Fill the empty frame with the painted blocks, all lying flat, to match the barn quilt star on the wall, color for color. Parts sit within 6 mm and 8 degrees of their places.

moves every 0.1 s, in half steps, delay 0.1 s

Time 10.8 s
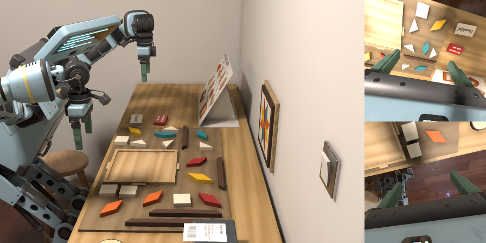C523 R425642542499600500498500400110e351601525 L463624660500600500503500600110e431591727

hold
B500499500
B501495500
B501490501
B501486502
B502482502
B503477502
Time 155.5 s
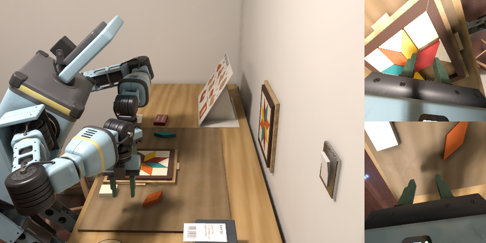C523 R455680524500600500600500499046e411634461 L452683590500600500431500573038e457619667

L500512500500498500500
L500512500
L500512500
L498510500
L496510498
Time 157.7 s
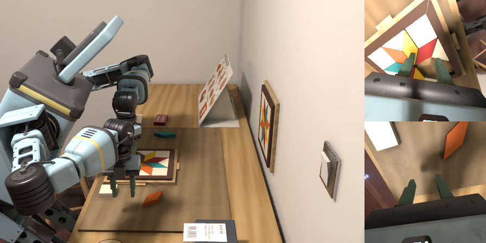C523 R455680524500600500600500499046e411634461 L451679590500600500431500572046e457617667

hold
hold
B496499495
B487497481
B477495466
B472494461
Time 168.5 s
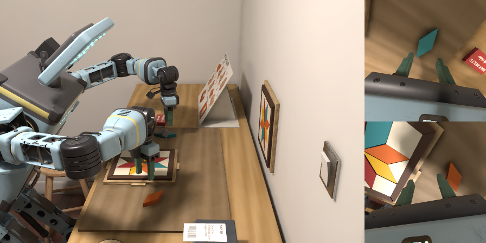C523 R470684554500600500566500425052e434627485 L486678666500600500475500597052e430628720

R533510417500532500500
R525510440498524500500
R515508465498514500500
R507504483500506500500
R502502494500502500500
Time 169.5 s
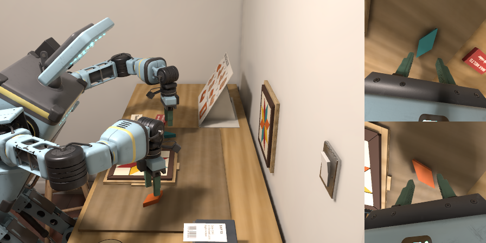C523 R476686539500600500551500414052e429629478 L486678666500600500475500597052e430628720

R502532502
R502534502500498500500
R502524500
R498514500
hold
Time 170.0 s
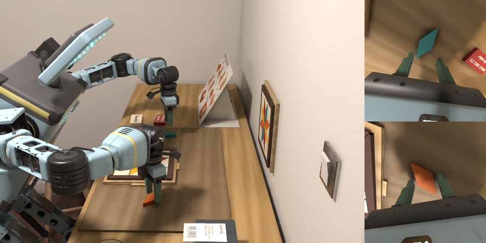C523 R476693540500600500552500414052e430632478 L486678666500600500475500597052e430628720

hold
hold
R502500500500500500479
hold
hold
hold
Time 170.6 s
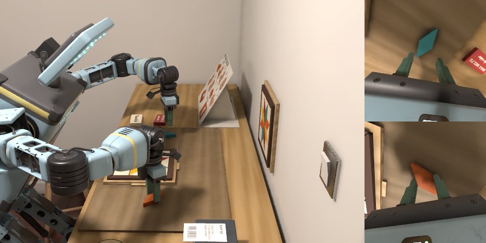C523 R477693540500600500552500414038e430632478 L486678666500600500475500597052e430628720

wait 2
R500480500500500500490e500484502
R498462502
R495458512500496500500
R492466525500490500500
R488474547500480500500
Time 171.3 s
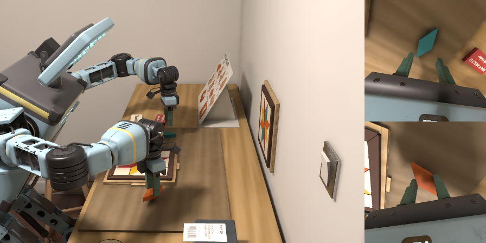C523 R476686541500600500553500415038e430628480 L486678666500600500475500597052e430628720

R484480570500470500500
R478488580500466500500
R477494582500464500500e534488551
R477500582500464500500e535490555
R479500584500464500500e535496559
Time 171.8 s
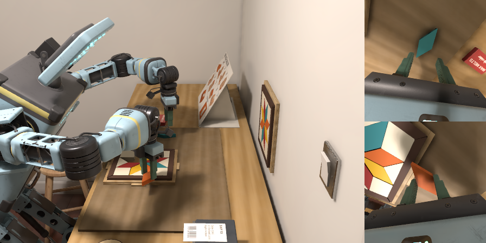C523 R471682561500600500575500434038e439625492 L486678666500600500475500597052e430628720

R479500584500464502500e533500562
R479500584500466500500e531498566
R477500584500464500500e528498568 L500500500
R477500582500464500500e524494568
R479502582500466500500
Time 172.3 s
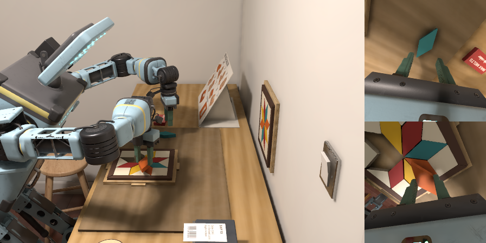C523 R465682583500600499593500463038e447625510 L486678666500600500475500597052e431628720

R479502584502466500500
R479508582502466500500
R480512576500466500500
R486512553500476500500
R491510535500486500500
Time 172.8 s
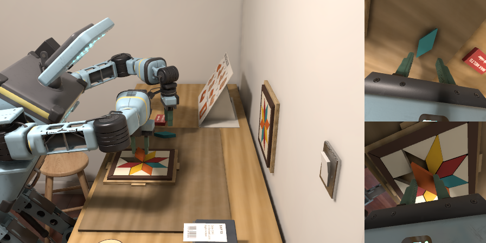C523 R459684605500600499600500494038e451627529 L486678666500600500475500597052e431628720

R495504514502494500500
hold
R500500500500500500500
hold
hold
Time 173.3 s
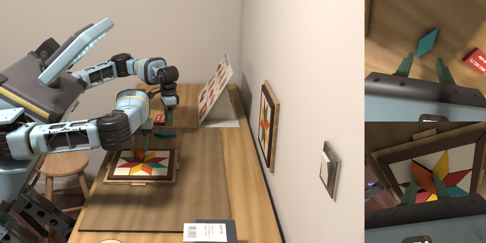C523 R458685608500600500600500498038e451627531 L486678666500600500475500597052e431628720

R502504498
R500510498
R500512500e500500500
R500512500e500500500
R500510500e500500500
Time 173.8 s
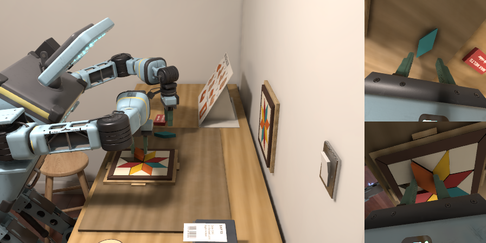C523 R458687608500600500600500498038e451628531 L486678666500600500475500597052e431628720

R500512502
R500510504
R500512504
R500508502
R500504500
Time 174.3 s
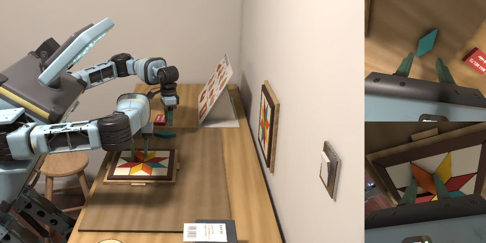C523 R458690608500600500600500498038e452629531 L486678666500600500475500597052e430628720

hold
hold
R500500500500498500510
R500500500500498500508
R500500500500500500500
hold
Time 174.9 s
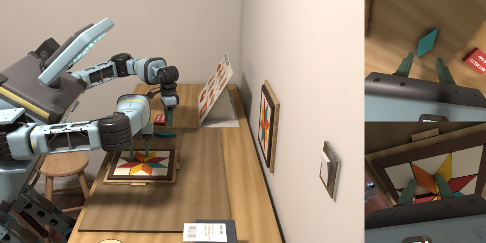C523 R458690608500600500600500499046e452629531 L486678666500600500475500597052e430628720

hold
hold
R499478484 L492508497
R499456466 L483518491
R499454434 L479524490
R496466406 L481526491
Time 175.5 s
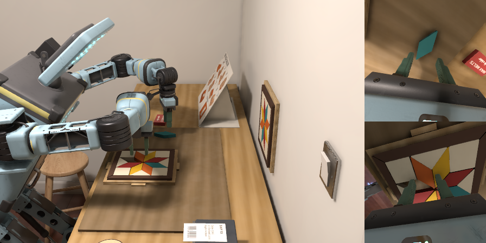C523 R458684603500600500600500499046e450626523 L484681665500600500475500597052e430629721

R497482394e476490400 L490516495
R497492390e468494396
R495498386e459500395 L498500500500498502500
R495500386e451506394
R497500388e446508404 L500498498500500500500e500494500
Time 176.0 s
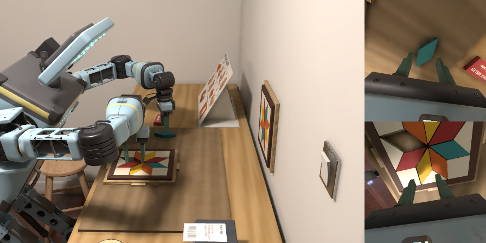C523 R457681574500600500600500499046e441625495 L482684664499600500474500597052e430630722

R497500388e438510407 L502500500e500490500
R497500388500498500500e431510411 Le502494500
R497500388e427514420
R497500390e424512428
R496500398498500500500e427508440
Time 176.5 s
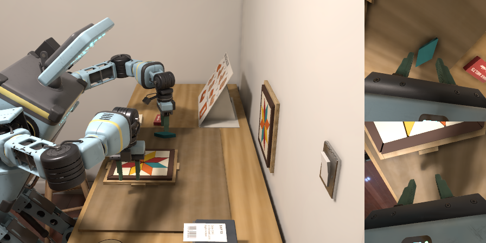C523 R456680543500600501600500500046e421629471 L482684664500600500474500597052e430629721

R498500424
R498500454
R500500478
hold
hold
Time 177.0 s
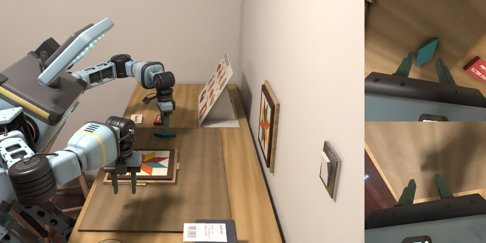C523 R456680528500600500600500500046e412630465 L482684664500600500474500597052e430629721

hold
hold
L498516500
L498532500
L500534500
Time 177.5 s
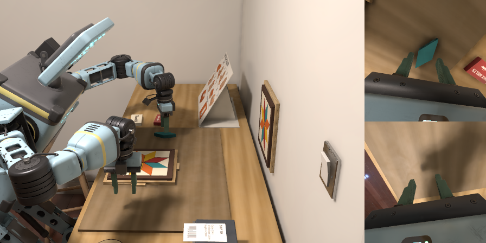C523 R456680529500600500600500500046e412630465 L482687664500600500474500597052e430631722

L500524500
L500512500
hold
hold
L500500500500502500479
hold
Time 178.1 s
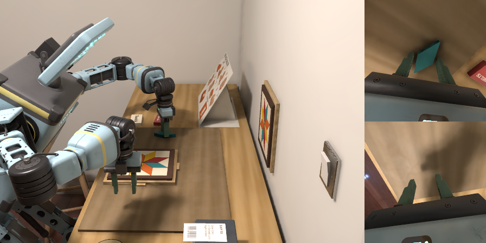C523 R456680529500600500600500500046e412630465 L482690664500600500475500597051e430632722

hold
hold
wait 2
L500482500500500500490
L500464498
L495462488
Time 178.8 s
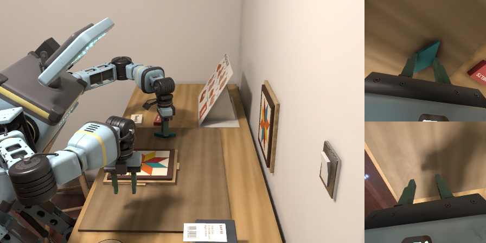C523 R456680529500600500600500500046e412630465 L482688664500600500475500597038e430631722

L488468473500502500500
L476476448500506500500
L468480426500510500500e526482470
L461488413500512500500e531482463
L459496409500512500500e536488455
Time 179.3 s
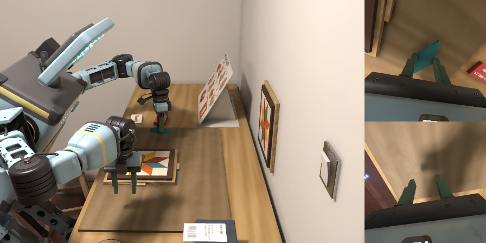C523 R456681529500600500600500500046e413630465 L476680651500600500480500598038e435627715

L459498409498512500500e536492453
L459500409498512502500e538494447
L459500409500512502500e539492439
L459500409500512500500e537488435
L459500409498510498500
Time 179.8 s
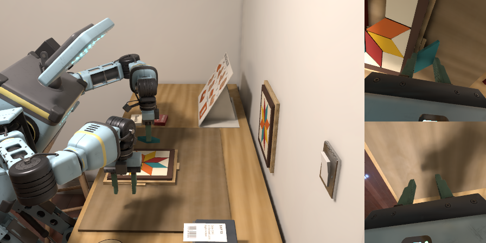C523 R456681529500600500600500500046e413630465 L464680627499600501492499600038e445624699

L459502411498510500500
L461508413500512502500
L463510417500512500500
R500500500 L473510440
L483506463498504500500
